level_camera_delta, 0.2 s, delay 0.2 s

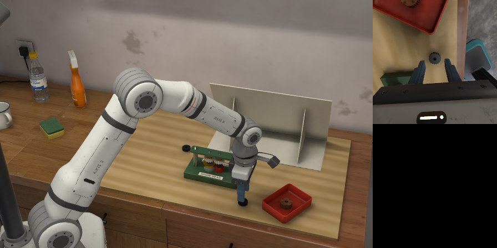R 148 1017 1162, 0 100 1, -36 1 -93, 41. Base. Camera 1077, -1 55 83, 100 2 0

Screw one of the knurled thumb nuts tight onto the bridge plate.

R500527501500500500500 B500500500
